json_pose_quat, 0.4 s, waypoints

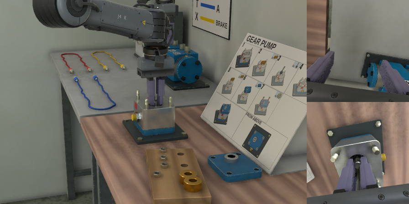R 341 -56 101, 0 0 -100, -100 0 0, 15. L 479 282 215, 0 0 -100, 0 100 0, 94. Base. Camera -37 -1259 500, 28 91 -31, 96 -29 0
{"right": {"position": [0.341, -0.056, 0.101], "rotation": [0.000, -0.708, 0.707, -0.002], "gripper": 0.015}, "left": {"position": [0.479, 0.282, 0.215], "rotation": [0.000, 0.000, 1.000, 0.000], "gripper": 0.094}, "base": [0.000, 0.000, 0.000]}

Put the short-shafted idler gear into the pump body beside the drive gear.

{"right": {"rotation": [0.001, -0.708, 0.706, -0.002], "gripper": 0.026}}
